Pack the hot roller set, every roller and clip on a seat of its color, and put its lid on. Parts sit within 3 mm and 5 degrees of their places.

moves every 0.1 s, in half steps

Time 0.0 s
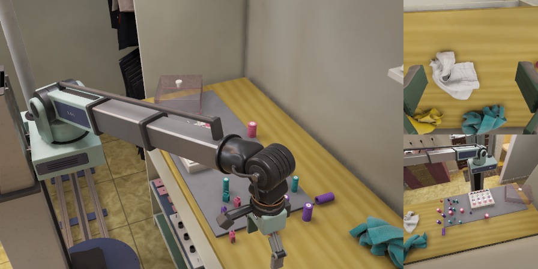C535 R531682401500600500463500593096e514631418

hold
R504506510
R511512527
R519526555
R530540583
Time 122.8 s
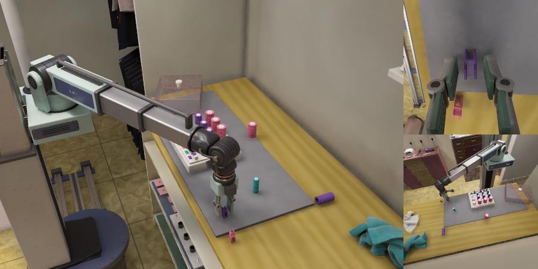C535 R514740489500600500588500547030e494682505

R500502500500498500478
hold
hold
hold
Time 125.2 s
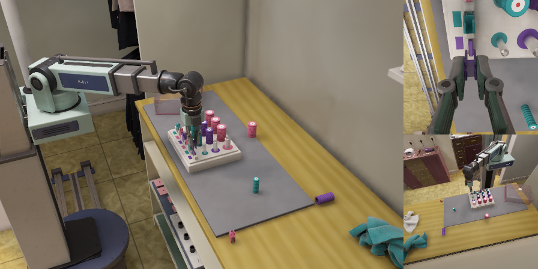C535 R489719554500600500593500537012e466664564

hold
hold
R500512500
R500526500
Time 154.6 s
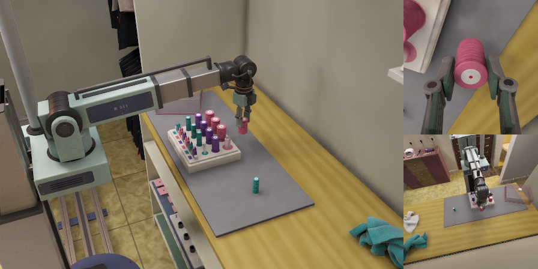C535 R535719586500600500563499577035e513666580

R432414417500462500500
R432418419500464502500
R436438421498464502500
R441462429498468502500
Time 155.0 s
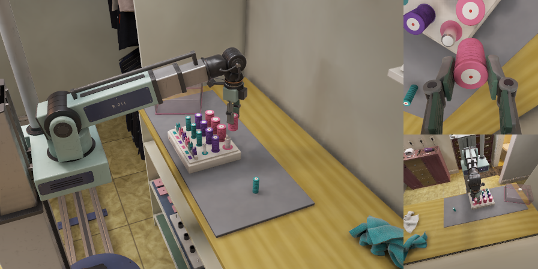C535 R525707573500600500546500589035e502655568

R458496448498476500500
R475520471
R491526488
hold
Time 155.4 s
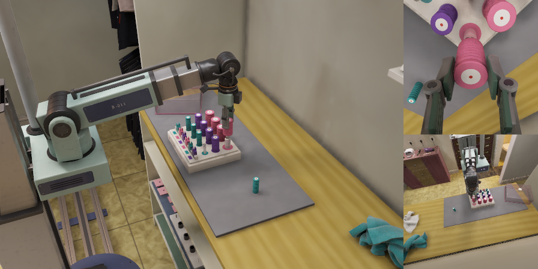C535 R520708568500600500539500592035e497656562

hold
hold
hold
R500512502
R500526502
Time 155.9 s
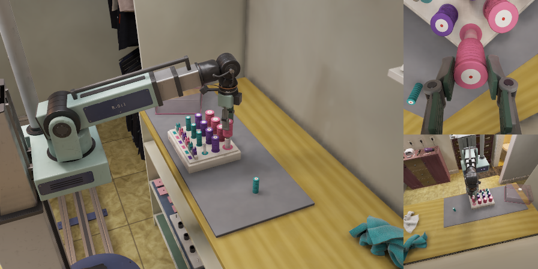C535 R520710568500600500539500592035e496657562

R500540502
R500548500
R498550500
R498550500
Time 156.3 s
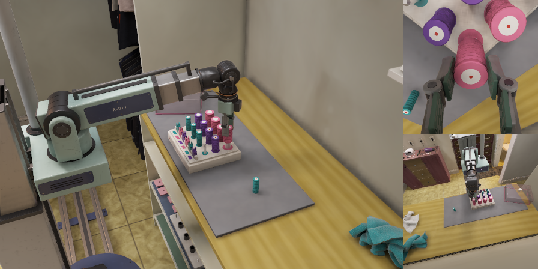C535 R520717568500600500539500592035e496662562

R500548500
R500542500
R500530500
hold
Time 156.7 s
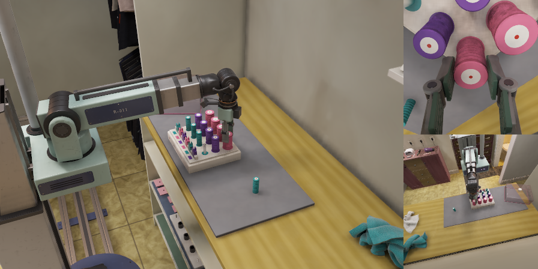C535 R520724568500600500539500592035e496668562

hold
hold
R500502500500500500510
R500502500500500500509
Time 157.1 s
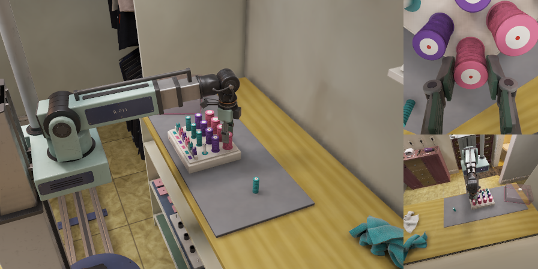C535 R520724568500600500539500592038e496669562

hold
hold
R500496500
R500484500
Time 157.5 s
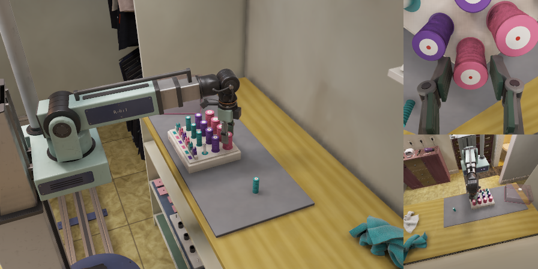C535 R520724568500600500539500592044e496669562

R500464500
R502434496
R507416486500496500500
R518434453500486500500
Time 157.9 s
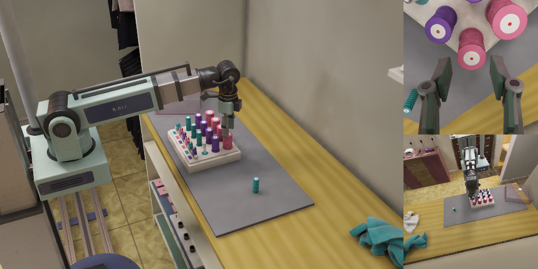C535 R521714567500600500538500592044e496662562

R532470419500476502500
R543504392500468502500
R550522378500464500500
R550528374500464500500
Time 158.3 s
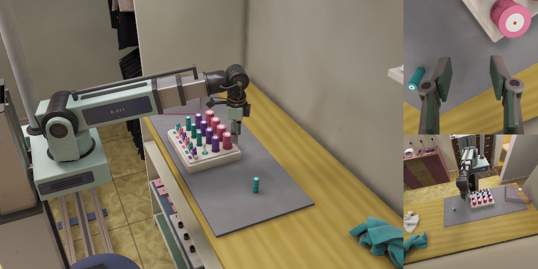C535 R528714550500600500522500598044e502660550

R550530374500464500493
R550530374500464500500
R550532376498462500500
R548530380498464500500
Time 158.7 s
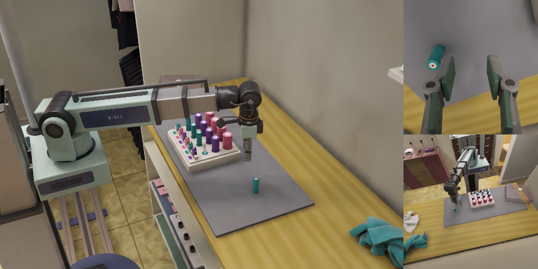C535 R536719531499600501502499600037e511664533

R543532392498468498500
R534536419500476498500
R520538449500484500500
R509528476
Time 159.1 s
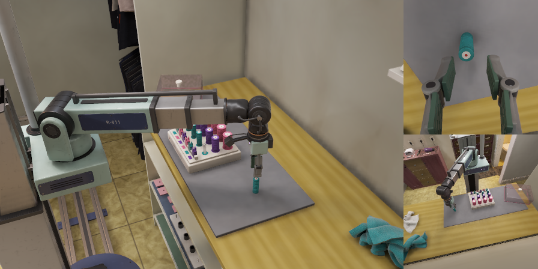C535 R542724518500600501489499599037e517668521

R504518490
hold
hold
hold
hold
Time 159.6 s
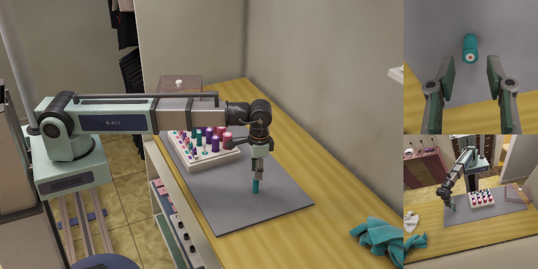C535 R542726517499600500488499599037e518670520

R498512500
R498524500
R500536500
R500542500
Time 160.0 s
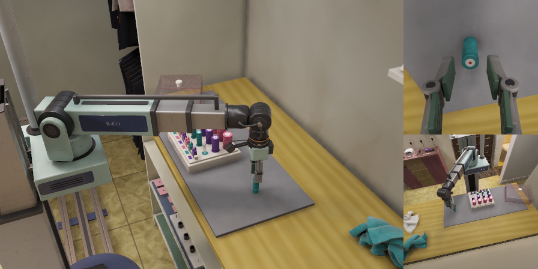C535 R542729517499600500488499599037e517672520

R500542500
R500538500
R500526500
hold
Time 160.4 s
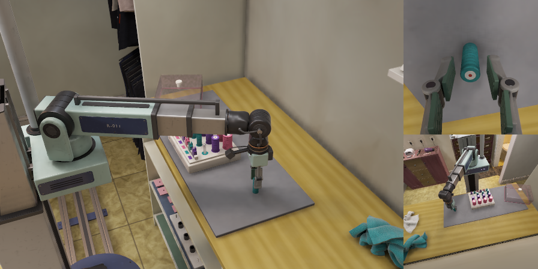C535 R542735517499600500488499599037e517678520

hold
R500500500500500498476
R500500500
hold
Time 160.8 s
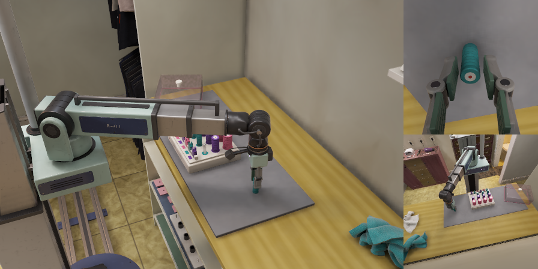C535 R542735517500600500488500599021e517678520

hold
hold
hold
R500498500498500500492
R494484506
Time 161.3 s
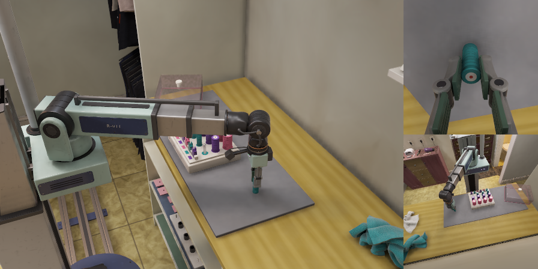C535 R542735517500600501488499599020e517678520

R485466513500498500500
R462452538500494500500
R437446563500488500500
R418444584500484500500
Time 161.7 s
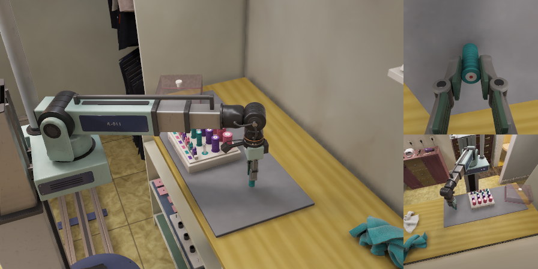C535 R537729522500600500485500599020e512673524

R405442596500482500500
R401442598502482500500
R399442599502482502500
R401442600502484502500
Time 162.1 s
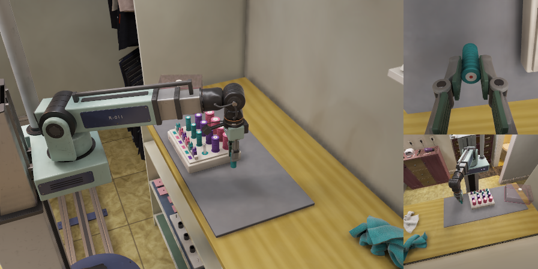C535 R522720537501600500476500597020e496665537

R401444600500484502500
R403444598500484500500
R408448592500484500500
R426466575502486500500
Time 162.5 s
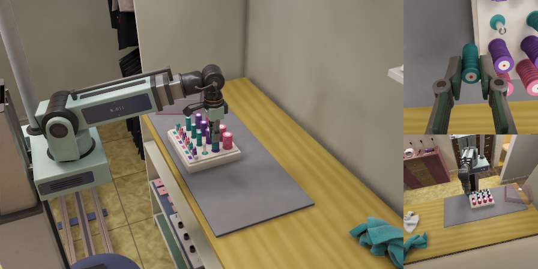C535 R508712551500600499468501595020e481658549

R447488554502490502500
R473500529
R487504513
hold
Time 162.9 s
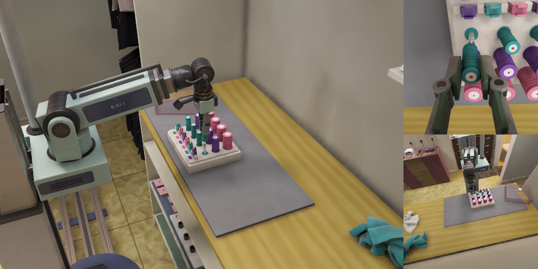C535 R499709559500600500463500593020e475657554

hold
hold
R500512500
R500526500
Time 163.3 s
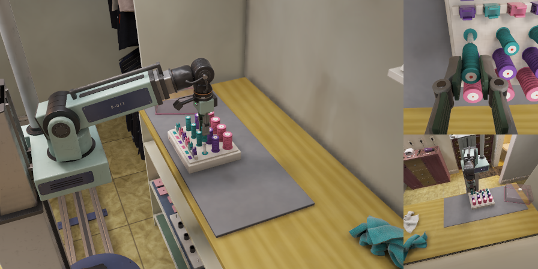C535 R499710559500600500463500593020e475658554

R500540500
R500546500
R500550500
R502550500
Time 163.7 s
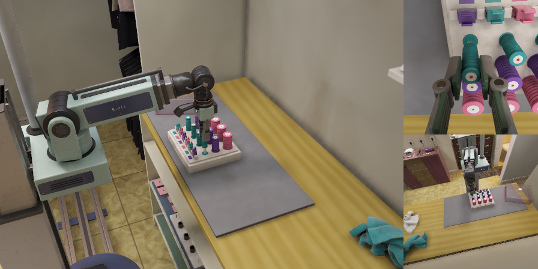C535 R499717559500600500463500593020e475663554

R502548500
R504542500
R502528500
hold
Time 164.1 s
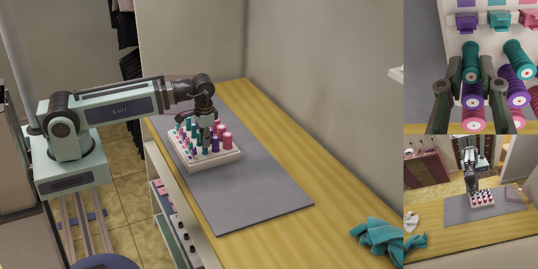C535 R499724559499600500463500593020e475669554

R502506500
hold
hold
R502502500500500500510
R502502500500500500508
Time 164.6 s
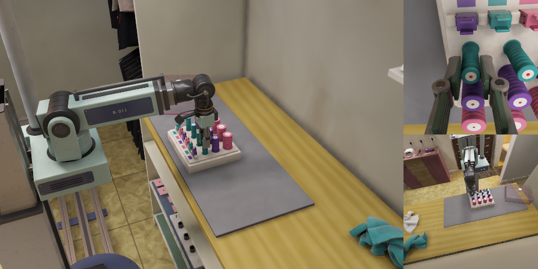C535 R499724559499600500463500593027e475669554

hold
hold
R498488500
R498472500
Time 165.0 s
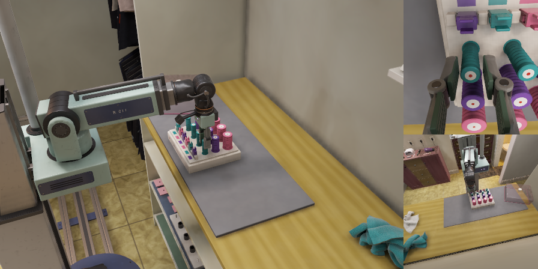C535 R499723559499600500463500593028e475669554

R496446506500500498500
R493420520
R486418547
R480438585
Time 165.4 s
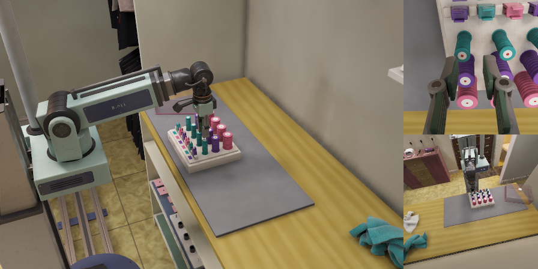C535 R498712563500600500463500593028e474661556

R473466617
R470486637
R469494643500500500519
R467498645
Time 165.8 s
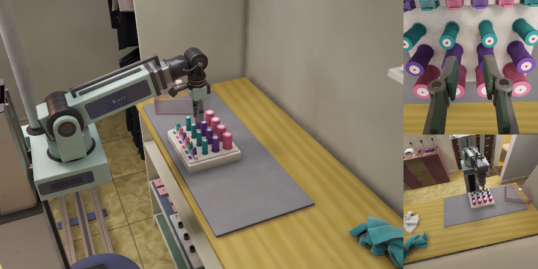C535 R493709584501600500463501593028e471657572

R467500645
R467500645
R469500645
R469500645
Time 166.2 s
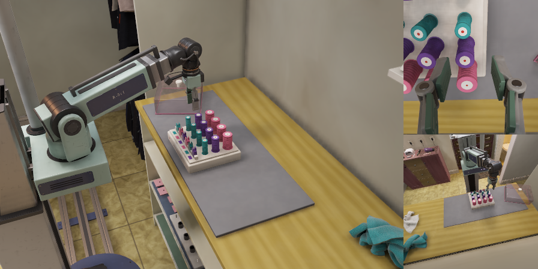C535 R487709607501600499463501593047e467657591

R469502645
R467502645
R467502645
R467500645
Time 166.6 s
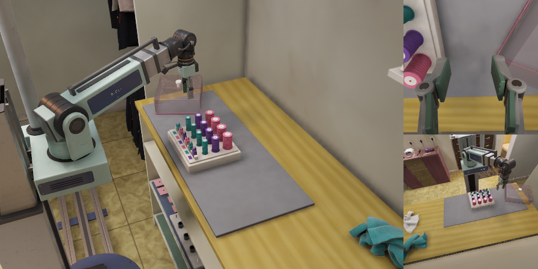C535 R482709630501600499463501593047e464657610

R467500645
R469500645
R469500645
R469500645
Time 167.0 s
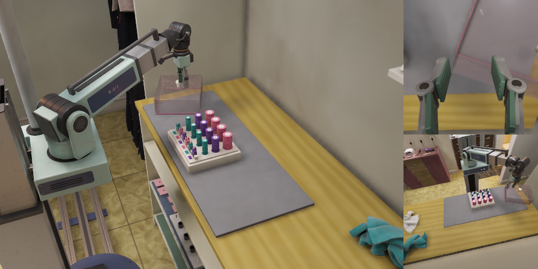C535 R476709653501600499463501593047e461656631

R467500641
R470500637
R475508615
R482522583
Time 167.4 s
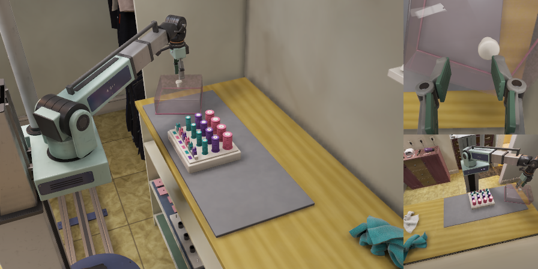C535 R471710674501600500463501593047e458656651

R488528547
R495520522
R498510508
hold
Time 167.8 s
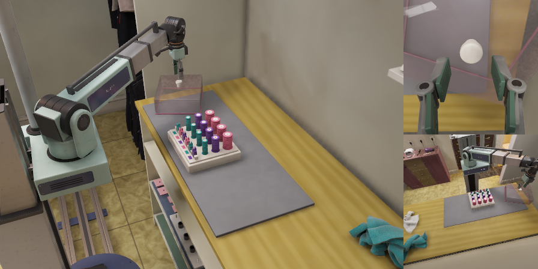C535 R470713678501600500463500593047e457659656

hold
hold
R500512500
R500526500
R500538500
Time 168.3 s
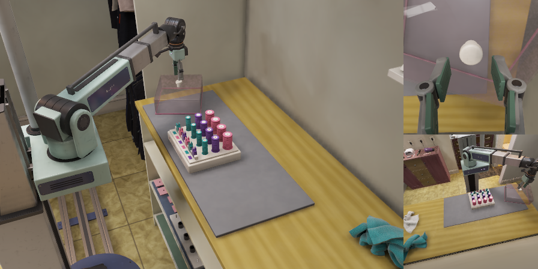C535 R470714678500600500463500593047e457660656

R498542500
R500542500
R500538500
R500526500
